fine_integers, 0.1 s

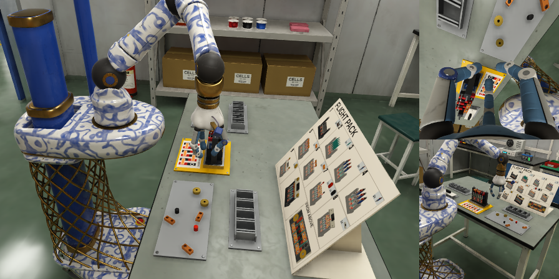R 405 -229 135, -1 1 -100, -99 16 1, 31, tips 0 -24 146, 20 11 147, -20 11 146. Base. Camera 439 -1007 658, -3 85 -53, 100 6 4
40472,-22871,13472,-20398,23889,198,3065,0,-2360,14622,2006,1149,14669,-2027,1141,14644,0,0,0

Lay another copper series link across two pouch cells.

40253,-28066,11175,-19882,24312,54,3079,0,-2369,14622,1993,1148,14662,-2043,1138,14640,2,11,-2
